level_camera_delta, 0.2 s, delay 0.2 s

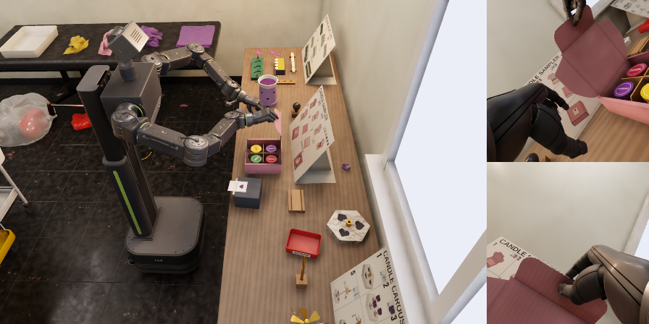R 100 1049 1330, 76 61 22, 63 -78 -3, 0, tips 13 33 103, 14 44 106, 5 38 52, -8 35 47, -18 35 43. L 29 1175 1523, 42 89 -18, -80 45 40, 37, tips 12 -5 105, 13 -73 106, 5 -36 62, -8 -33 56, -18 -33 50. Base. Camera 1316, -3 70 71, 100 4 0

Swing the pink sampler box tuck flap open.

R493521501498500461500t499506498i502486495m500500500r499501500l500500500 L501500500500500500501t500500500i500500500m500500500r500500499l500500499 B500500500
